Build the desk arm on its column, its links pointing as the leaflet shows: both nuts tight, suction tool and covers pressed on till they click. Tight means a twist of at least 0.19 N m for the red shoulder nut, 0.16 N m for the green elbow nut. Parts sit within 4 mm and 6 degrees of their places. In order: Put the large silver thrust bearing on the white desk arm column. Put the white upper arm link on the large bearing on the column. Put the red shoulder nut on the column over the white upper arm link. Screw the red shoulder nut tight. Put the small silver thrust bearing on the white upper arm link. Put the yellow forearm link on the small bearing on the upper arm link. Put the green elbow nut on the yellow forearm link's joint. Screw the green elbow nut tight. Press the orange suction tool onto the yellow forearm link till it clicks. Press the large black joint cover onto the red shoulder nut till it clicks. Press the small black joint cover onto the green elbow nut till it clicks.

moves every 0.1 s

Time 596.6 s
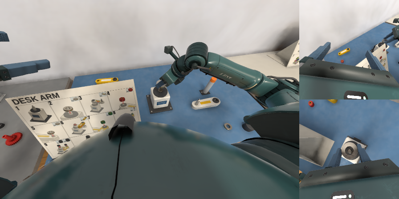C554 R514589341460586532564501577048e605561302 L425529315530538587583534456110e373568237 E488554

R500515500
R500519500
R501522500
R501519500
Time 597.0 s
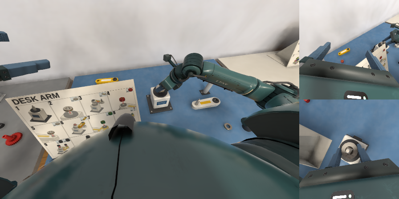C554 R514597341460586532564501577048e606564300 L425529315530538587583534456110e373568237 E488554

R500514500
R500507500
hold
R500501500
hold
R500501500500500500517
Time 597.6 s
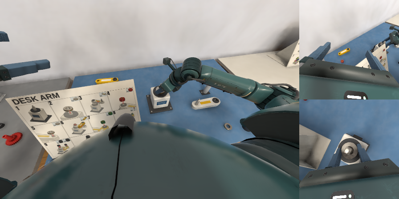C554 R514600341460585533564501577048e606565299 L425529315530538587583534456110e373568237 E488554

hold
hold
hold
hold
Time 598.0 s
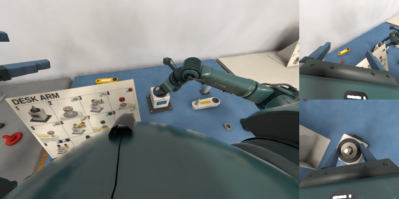C554 R514600341460586533564501577065e606565299 L425529315530538587583534456110e373568237 E488554

hold
R499487500
R499473500500502500515
R502464500498511500500
